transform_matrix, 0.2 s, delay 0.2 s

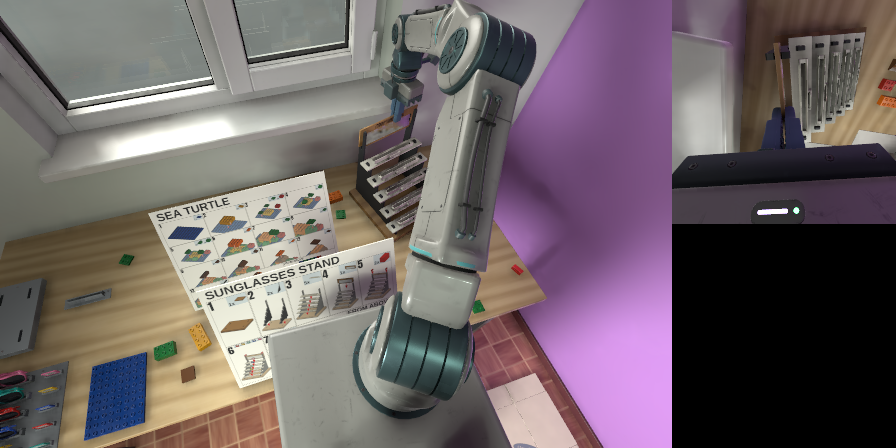R 667 -212 277, 0 0 -100, -95 -32 0, 3. Base. Head -14 57. Camera -9 133 871, 52 -13 -84, -25 -97 0
matrix: 0.316 -0.949 -0.003 0.667 -0.949 -0.316 0.000 -0.212 -0.001 0.003 -1.000 0.277; gripper: 0.003
base: 0.000 0.000 0.000
head: -0.250 0.999

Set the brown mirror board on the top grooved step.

matrix: 0.317 -0.949 -0.002 0.667 -0.949 -0.317 0.000 -0.212 0.000 0.002 -1.000 0.259; gripper: 0.000
